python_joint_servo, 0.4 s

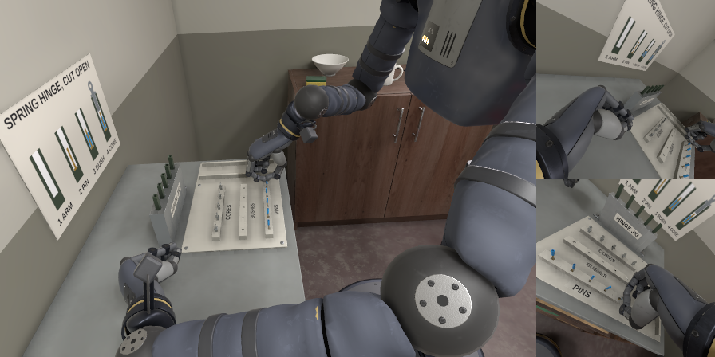R joints 7 25 -44 123 -6 -85 51, 413 -104 25, 2 1 -100, 100 -3 1, 0, tips 17 40 104, 19 51 106, 6 43 72, -10 41 65, -22 39 58. L joints 44 30 -51 45 135 -63 -26, 591 139 67, -37 -86 -34, -92 40 0, 0, tips 14 -39 123, 21 -48 125, 4 -49 125, -12 -51 122, -28 -53 110. Torso joints 790. Base. Camera 436 547 499, -4 -81 -58, -100 7 -3
right.servo_j([0.117, 0.439, -0.764, 2.153, -0.102, -1.484, 0.890])
right.gripper.move(0.000)
right.move_thumb(0.017, 0.040, 0.104)
right.move_index(0.019, 0.051, 0.106)
right.move_middle(0.006, 0.043, 0.072)
right.move_ring(-0.010, 0.041, 0.065)
right.move_little(-0.022, 0.039, 0.058)
left.servo_j([0.763, 0.522, -0.888, 0.792, 2.362, -1.106, -0.459])
left.gripper.move(0.000)
left.move_thumb(0.014, -0.039, 0.123)
left.move_index(0.021, -0.048, 0.125)
left.move_middle(0.004, -0.049, 0.125)
left.move_ring(-0.012, -0.051, 0.122)
left.move_little(-0.028, -0.053, 0.110)
torso.move(0.790)
base.move(0.000, 0.000, 0.000)

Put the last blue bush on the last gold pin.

right.servo_j([0.115, 0.438, -0.767, 2.149, -0.102, -1.489, 0.887])
right.move_thumb(0.017, 0.040, 0.106)
right.move_index(0.019, 0.049, 0.108)
right.move_middle(0.006, 0.044, 0.072)
right.move_little(-0.021, 0.039, 0.058)
left.servo_j([0.765, 0.521, -0.889, 0.790, 2.361, -1.107, -0.458])
left.move_thumb(0.014, -0.042, 0.123)
left.move_index(0.022, -0.051, 0.125)
left.move_middle(0.004, -0.049, 0.124)
left.move_little(-0.027, -0.054, 0.110)
